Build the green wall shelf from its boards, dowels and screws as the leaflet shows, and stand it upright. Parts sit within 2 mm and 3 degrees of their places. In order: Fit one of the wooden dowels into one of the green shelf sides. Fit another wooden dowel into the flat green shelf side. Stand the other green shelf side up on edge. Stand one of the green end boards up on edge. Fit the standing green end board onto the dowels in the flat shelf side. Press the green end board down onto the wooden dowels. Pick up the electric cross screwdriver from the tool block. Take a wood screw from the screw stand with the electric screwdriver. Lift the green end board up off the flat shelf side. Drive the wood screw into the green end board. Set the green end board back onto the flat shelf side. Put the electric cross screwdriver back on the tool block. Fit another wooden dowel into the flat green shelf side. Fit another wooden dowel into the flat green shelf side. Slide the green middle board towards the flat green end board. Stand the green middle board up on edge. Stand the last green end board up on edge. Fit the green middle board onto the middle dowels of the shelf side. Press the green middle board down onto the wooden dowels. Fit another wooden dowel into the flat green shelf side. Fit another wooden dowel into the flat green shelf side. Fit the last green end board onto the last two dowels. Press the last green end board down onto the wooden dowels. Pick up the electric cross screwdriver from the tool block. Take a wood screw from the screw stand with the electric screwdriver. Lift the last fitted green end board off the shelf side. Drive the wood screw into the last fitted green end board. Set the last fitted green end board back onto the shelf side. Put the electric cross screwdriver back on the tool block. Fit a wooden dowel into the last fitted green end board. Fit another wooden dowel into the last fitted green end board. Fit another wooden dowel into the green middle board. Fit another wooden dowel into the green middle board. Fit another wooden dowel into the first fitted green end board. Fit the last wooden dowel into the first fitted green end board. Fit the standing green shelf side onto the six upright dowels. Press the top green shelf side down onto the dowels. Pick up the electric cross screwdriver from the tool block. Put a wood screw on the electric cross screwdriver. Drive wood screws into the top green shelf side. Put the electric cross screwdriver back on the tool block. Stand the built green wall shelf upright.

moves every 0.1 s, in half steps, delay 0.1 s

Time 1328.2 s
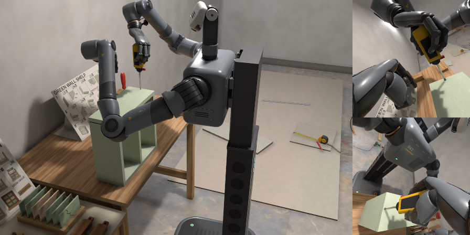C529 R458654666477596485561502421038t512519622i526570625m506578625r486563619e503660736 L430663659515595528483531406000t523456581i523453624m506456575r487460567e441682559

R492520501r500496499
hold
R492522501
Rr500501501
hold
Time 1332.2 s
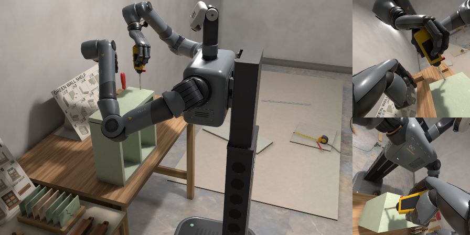C529 R458656666478596485562502422038t509519622i526569624m506578625r486565621e504661736 L431663659515595528483531406000t523456581i523453624m506456575r487460567e441682559

hold
hold
hold
hold
hold
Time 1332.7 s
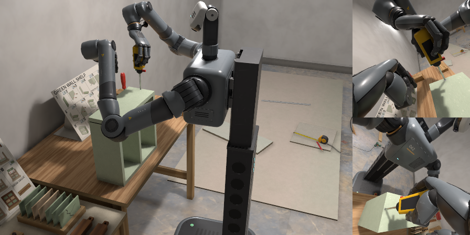C529 R458656666478596485562502422038t509519622i526569624m506578625r486565621e504661736 L431663659515595528483531406000t523456581i523453624m506456575r487460567e441682559

hold
hold
hold
R490526501
R490528501
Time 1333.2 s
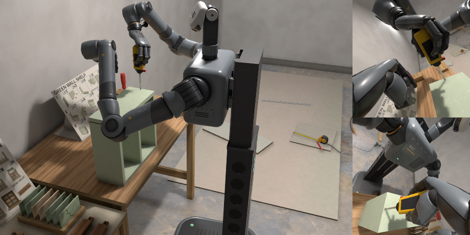C529 R458656666478596485562502422038t509519622i526569624m506577624r486565621e504661736 L431663659515595528483531406000t523456581i523453624m506456575r487460567e441682559

hold
hold
hold
hold
hold
hold
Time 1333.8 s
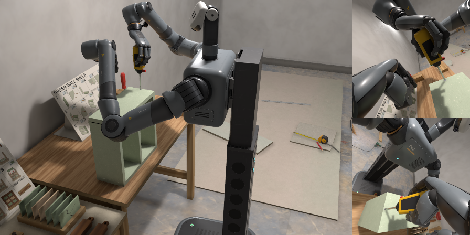C529 R458656666478596485562502422037t508519622i526569624m506577624r486565621e504661736 L431663659515595528483531406000t523456581i523453624m506456575r487460567e441682559

hold
R490530501
hold
hold
R488530503
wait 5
R490522503e510504505
R490514503e508500505
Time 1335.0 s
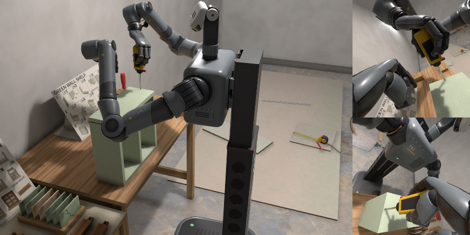C529 R459656666478596485562502422037t508519622i526569624m506577624r486565621e504661736 L431663659515595528483531406000t523456581i523453624m506456575r487460567e441682559

R490506503e508496505
R494498504e502496500
R496488502e502494502
R498476502t512555472r500501500
R500464500
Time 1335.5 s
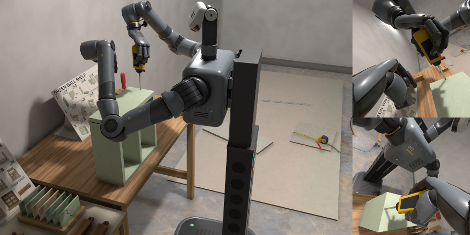C529 R457655667478596485561501421038t512519622i526570624m506577625r486564620e503659736 L430663660515595528483531406000t523456581i523453624m506456575r487460567e441682559

R502462498
R502476498m500480494r500497499
Rt512555472r500495498
hold
Rt511555472r500500501
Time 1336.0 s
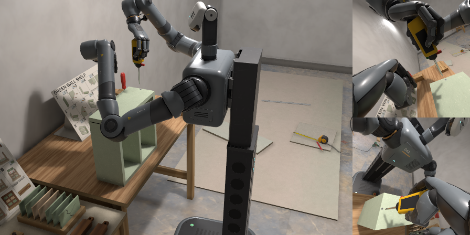C529 R457649667478596485560502420038t511519622i526569624m506577625r486562619e502656735 L430663660515595528483531406000t523456581i523453624m506456575r487460567e441682559

R502500502
R511508517500506500500r500503501
R522520534500512500500r500504501
R534530555500520500500
R543538571498526500500r500495499
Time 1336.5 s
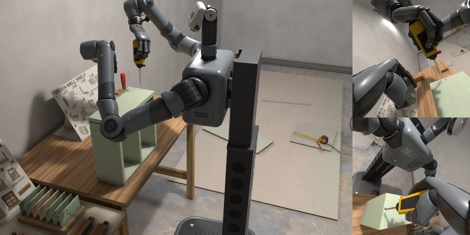C529 R460652672477596487555502417037t510519622i526569624m506577625r486566621e512659740 L430663659515595528483531406000t523456581i523453624m506456575r487460567e441682559

R549546580500528500500r501491497
R551548580500528500500r501493498
R551548580500530500500r500504501
R549548580500530498500r499508502
R548548582500530498500
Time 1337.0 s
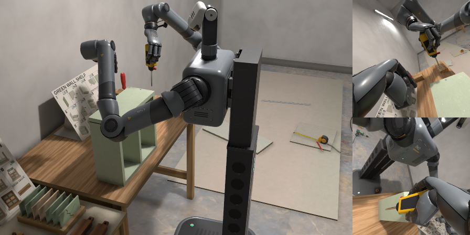C529 R474665693473596492530501405037t510519622i526569624m506577625r486564620e545668745 L430663660515595528483531406000t523456581i523453624m506456575r487460567e441682559

R548548584500530498500r501494498e598554479
R548550586500530498500r501490497e606528475
R548550584500530500500e610510470
R548548582502530500500t512555472r500500501e599510465
R548546582502530500500m500479493r500507503e591510460
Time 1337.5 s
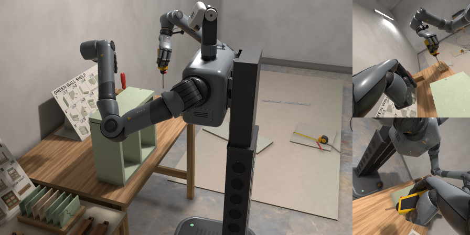C529 R487678716472596499502500400037t510519622i526569624m506577625r486560619e573677737 L430663660515595528483531406000t523456581i523453624m506456575r487460567e441682559

R548548584500530498500i497466485r499509503e577514459
R548548584500532498500r500504501e571504459
R546548585500532500500m500480493r501494498e559506460
R548548586500530500500t512555473r501488496e547516461
R548548584500530500500r501491497e535522464
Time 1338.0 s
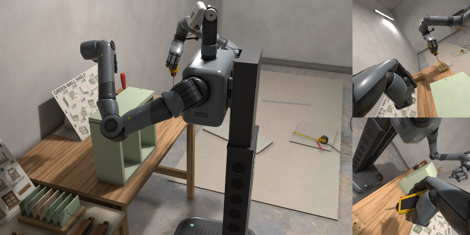C529 R501692738473596507474500404037t509519622i526569624m506577625r486565621e590679725 L430663660515595528483531406000t523456581i523453624m506456575r487460567e441682559

R548548584500532500500r500502501e528520468
R546550583500532500500t512555472m500479493r499510503e522516473
R546550581500530500500e516514477
R548548582500530500500m500480493r500498500e511510483
R548548582500532500500t512555473r501489497
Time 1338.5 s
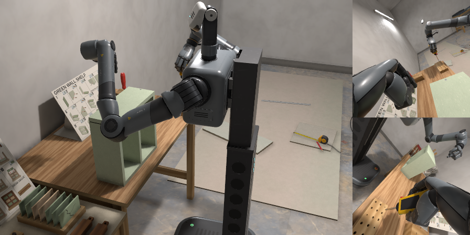C529 R514705761476596514448499415037t509519622i526569624m506577625r485569622e595683718 L430663660515595528483531406000t523456581i523453624m506456575r487460567e441682559

R545546579500530500500
R539542571500526500500r501500500
R530532556500522500500t512555472m500479493r499508502
R523522540502516500500
R511510519502508500500m500480493r500499500
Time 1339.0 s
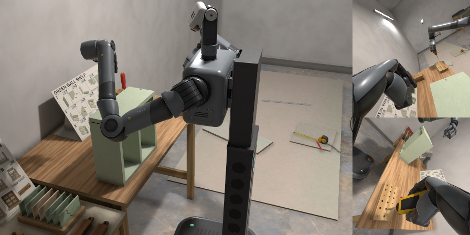C529 R526717779480596518429499430037t509519622i526569624m506577625r486567621e595686717 L430663660515595528483531406000t523456581i523453624m506456575r487460567e441682559

R504502504t512555473r501490497
hold
Rr500497499
Rm500479493r500506502
hold
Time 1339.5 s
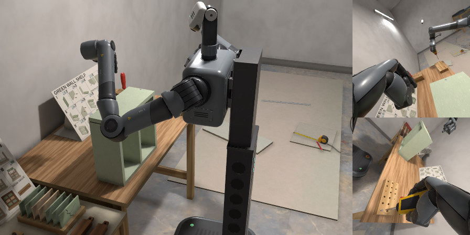C529 R527718781480596519427499431037t508519622i526569624m506577625r486562619e595686717 L430663660515595528483531406000t523456581i523453624m506456575r487460567e441682559

R498504500r500501501
R498516500498500498500m500480493r501492498
R498522500
R498518500r500499500
R500514498m500479493r500507502
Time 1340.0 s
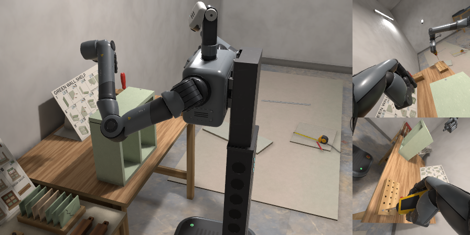C529 R526722781481597518427499431037t508519622i526569624m506577625r486561620e594687717 L430663660515595528483531406000t523456581i523453624m506456575r487460567e441682559

R500508498
R500508498r500501500
R500508500m500480493r501490497
R500508500
R500508500
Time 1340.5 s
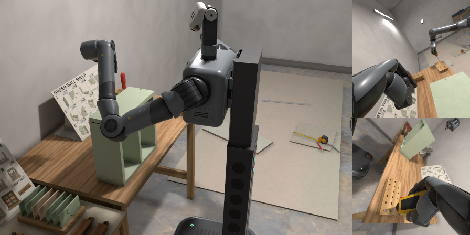C529 R526724781481596519427499431037t508519622i526569624m506577625r486564620e594688717 L430663660515595528483531406000t523456581i523453624m506456575r487460567e441682559

R500510500r500506502
Rr499510503
hold
R500510502r501493498
Rt513555473r501487496
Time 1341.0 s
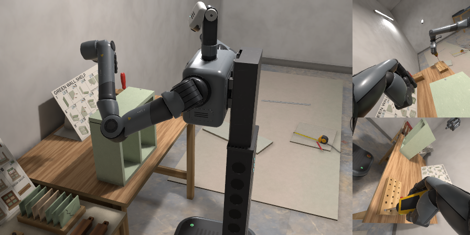C529 R526725781481596519427499431037t508519622i526569624m506577624r485570622e594688717 L430663659515595528483531406000t523456581i523453624m506456575r487460567e441682559

hold
Rr500502501
Rr499510503
hold
Rr500498500
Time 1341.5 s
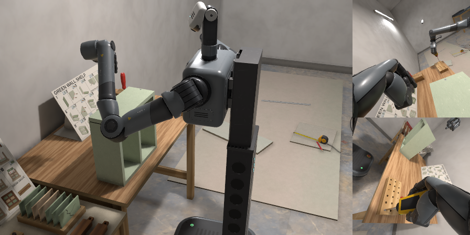C529 R526725781481596519427499431037t508519622i526569624m506577624r486567621e594688717 L430663659515595528483531406000t523456581i523453624m506456575r487460567e441682559

Rr501489497
hold
Rr500499500
Rr499508502
R500504502
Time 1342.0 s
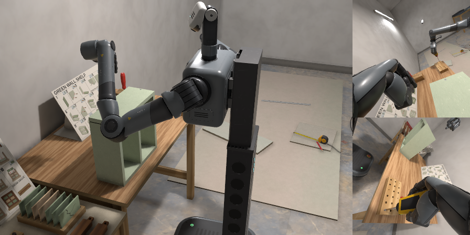C529 R526725781481596519427499431037t508519622i526569624m506577624r486563620e594688717 L430663659515595528483531406000t523456581i523453624m506456575r487460567e441682559

R500496502r500499500
R500486500t513555473r501489497
R500474500
R500470498r500498499e504486504
R500470496t513555472m500479493r499509503e504486504
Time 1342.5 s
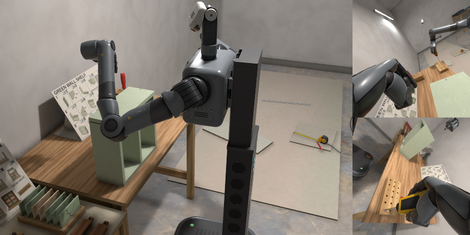C529 R526722781481597518427499431037t508519622i526569624m506577624r486560619e594686718 L430663660515595528483530406000t523456581i523453624m506456575r487460567e441682559

R500470498e504490504
R502470500m500480493r500499500e502490506
R502468500r501489497
R500462498
R500462498r500499500
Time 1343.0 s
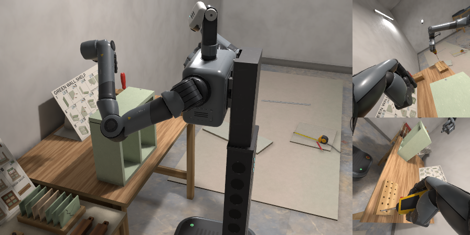C529 R526714781481596518427499431037t508519622i526569624m506577625r486563620e594684719 L430663660515595528483531406000t523456581i523453624m506456575r487460567e441682559

R500474498r499509502
hold
Rr500502500
R500498500t513555473r501489497
R500492500
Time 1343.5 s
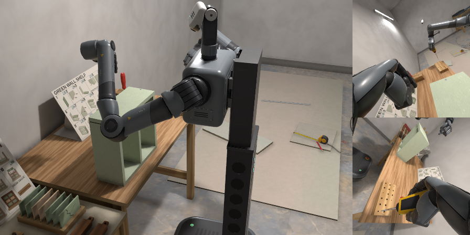C529 R526710781481597518427499431037t508519622i526569624m506577625r485569621e594683719 L430663660515595528483531406000t523456581i523453624m506456575r487460567e441682559

R500472498
R500450498t513555472r499508502
R500432498
R500422498
R500430498r501491498
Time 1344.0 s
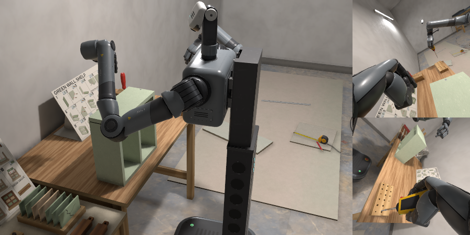C529 R526699781481596519427499431037t509519622i526569624m506577625r486568621e594679722 L430663660515595528483531406000t523456581i523453624m506456575r487460567e441682559

R500448498e497478512
R500472500e502482506
Rr500507502e500494502
hold
R500498498
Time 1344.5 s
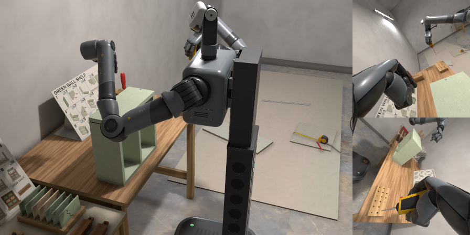C529 R526690781481596518427499431037t509519622i526569624m506577625r486565621e593676724 L430663660515595528483531406000t523456581i523453624m506456575r487460567e441682559

Rr500495498
R496500498500502500500t513555473r501488496
R484504495500506500500e494514500
R468512492500510500500r500499500e488526499
R451518487500516500500t513556472m500479493r499510503e480538499
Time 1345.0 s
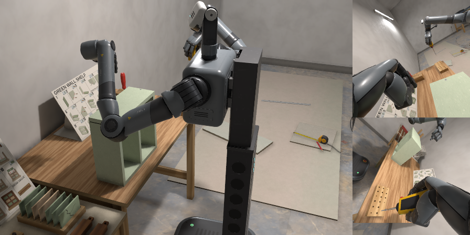C529 R524691781482597519425499434037t509519622i526569624m506577625r486559619e592679724 L430663660515595528483531406000t523456581i523453624m506456575r487460567e441682559

R431520479500522500500e472546498
R414518472500530500500t512555472m500480493r500502501e466552498
R402514467500536500500t512555473r501490497e462550497
R398508461502538502500e460542501
R397498457502540502500r501494499e462530505
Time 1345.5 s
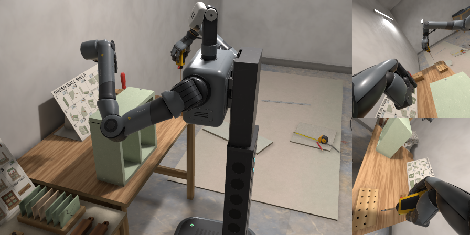C529 R502697775488597522411499455037t508519622i526569624m506577625r486564620e582691724 L430663660515595528483531406000t523456581i523453624m506456575r487460567e441682559

R399490455502542502500t513555472r500506502e461520511
R403484453502542502500m500479493r499510503e459506519
R407480451500542502500r500507502e458492525
R411474450500540502500t513555473m500480493r501494498
R415468448502538502500r501487496
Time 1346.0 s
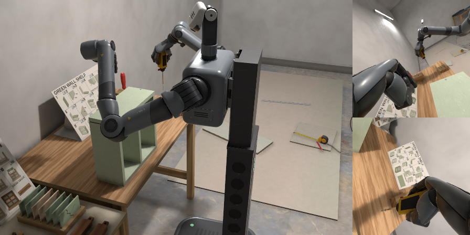C529 R476694764497597525400499492037t508519622i526569624m506577625r485570622e571691731 L430663660515595528483531406000t523456581i523453624m506456575r487460567e441681559

R422466446502538502500
R428464447502536502500r500502501
R435464449502530502500t513556472m500479493r499511503
R447466454502524502500
R458470463500520502500t513555473r500499500
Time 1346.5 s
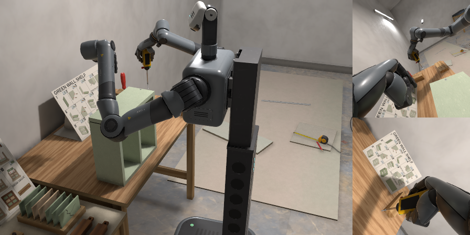C529 R456686751505596526403499523037t509519622i526569624m506577625r486568621e555679741 L430663660515595528483531406000t523456581i523453624m506456575r487460567e441682559

R470476470500514502500m500480493r501489497
R478480476500510500500
R483484481500508500500r500497499e475478508
R489488487500506502500t513555472m500479493r499508503e484484505
R495492492e496488504
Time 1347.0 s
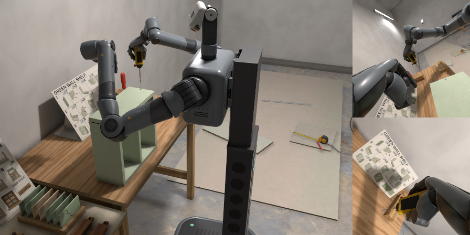C529 R449681744508596525406499534037t509519622i526569624m506577625r486562620e547672744 L430663660515595528483531406000t523456581i523453624m506456575r487460567e441682559

Rr500502501e500494502
Rt512555473m500480493r501494498
Rr501492497
Rr500496499
R500494498r500501501 L500500496
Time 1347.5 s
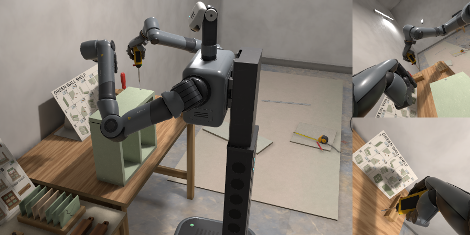C529 R448680743507596525406498535037t508519622i526569624m506577625r486563620e547672744 L430663660515595528483531406000t523456581i523453624m506456575r487460567e441682559

R499480488500496500500 L495506482498494500500
R500460476500490500500r500504501 L487512461496486500500
R499438460500482498500 L479518434496476498500
R496422446500478500500t513555473r500499499 L474522416494470498500
R494418435500474500500r501491497 L470528406492468497500
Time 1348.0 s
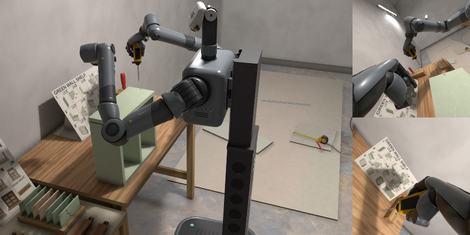C529 R447671738506597526403499526037t508519622i526569624m506577625r486568622e542667745 L426667650512595528496528404000t523456581i523453624m506456575r487460567e445685548

R493422427500472500500r501490497 L469530402490466497500
R492434419500472500500r501494499 L467530401490466497500
R490446411500474500500t513555472m500479493r500505502e458450499 L467530401490464499500
R489456405498474500500r499510503e458454497 L467530401490464499500
R491462399498472500500e443468490 L469528402490466497500
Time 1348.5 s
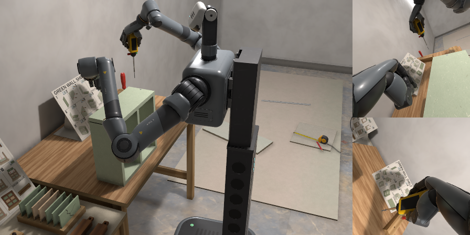C529 R444653716499596527400499501037t509519622i526569624m506577625r486564621e529657745 L416675624506597523528520406000t523456581i523453624m506456575r487460567e458687527

R489466395500472500500t513555473m500480493r500496499e439470488 L467530401490466497500
R487466397500472500500r501487496e443460484 L465530403490464497500
R487466397498472500500e435466477 L467532403490464497500
R487466397498474500500r500501500 L469534404490464497500
R487466395498474502500t513556472m500479493r499511503 L469538406490464499500e548508473
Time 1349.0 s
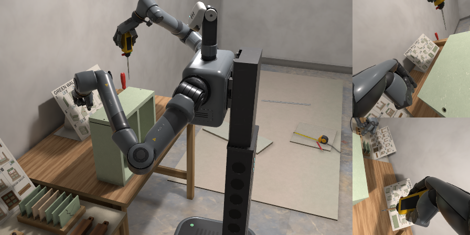C529 R440644688493596525403499475037t509519622i526569624m506577625r486559619e511648740 L406683597502599516558512420000t523456581i523453624m506456575r487460567e471688515

R487466395498472502500e440458464 L468546410490464499500
R489466397498472500500t513555473r500497500e447454462 L470554416490466497500
R489464397498472500500m500480493r501488497e441466456 L473560422490466497500
R489466397498472500500 L477570432490464499500
R487466397500472502500r500503501 L480582442490464499500
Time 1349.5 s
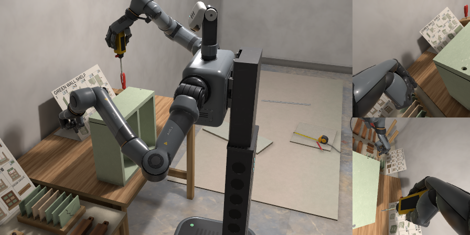C529 R436636660487597522413499451037t509519622i526569624m506577625r486562620e493638728 L397697574500600508582505443000t523456581i523453624m506456575r487460567e483691510

R487466397500472502500t513555472m500479493r499510503 L485586455490466499500
R489466397498472502500 L488586465492468499500
R489466397498474500500r500499500 L492572473494474500500
R489466399500474500500t513555473m500480493r501489496 L495552482494482500500
R489466399500472502500 L497528492496490500500
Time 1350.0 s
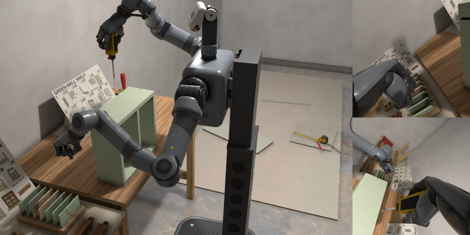C529 R431627632482597518428500430037t509519622i526569624m506577625r486568622e479630709 L392718563500600501595501468000t523456581i523453624m506456575r487460567e490696510

R487468399498472502500r500498499 L500510498
R489482401498472502500r500506502
R490502407498472502500
R490528415498472500500r500499500
R489550423498474500500r501491498
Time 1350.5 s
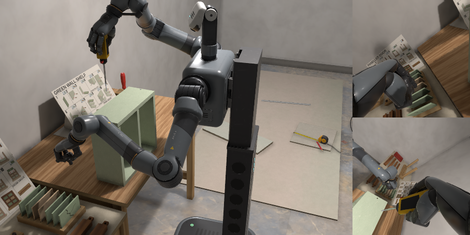C529 R428624605478597513449499414037t509519622i526569624m506577625r486568621e472627690 L392721563500600500596500470000t523456581i523453624m506456575r487460567e490697510

R490556441498480502500
R493554461498486502500r500501500e491526489
R497548482498492500500t512555472m500479493r499509502
R500542496
R502526502r500498500
